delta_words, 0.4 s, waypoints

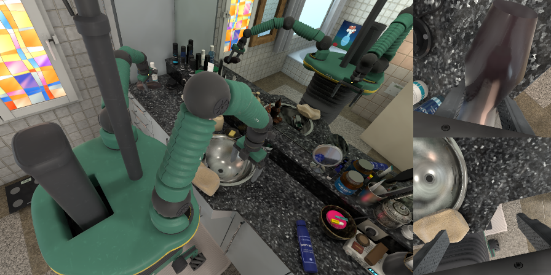R 215 681 492, 0 100 0, 63 0 -78, 110. L -336 810 1253, 3 94 33, -42 31 -85, 48. Base. Camera 1743, 6 72 69, 100 -9 0

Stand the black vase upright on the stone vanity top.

R right 0 tipaway 0 L right 30 up 19 near 2 tipnear 3 ccw 15 tipright 21 close 10 B500500500
